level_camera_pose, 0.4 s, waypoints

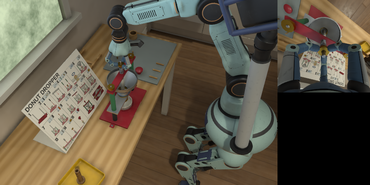R -80 832 857, -1 100 0, -38 -1 -92, 24, tips 0 -20 131, 17 10 132, -17 10 132. Base. Camera 1120, 0 77 64, 100 0 0
R480708464499600500462499408024t500500500i500500500m500500500 B500500500

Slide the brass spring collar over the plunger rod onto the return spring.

R480707464499600500462499408026t500498500i502501500m498501500
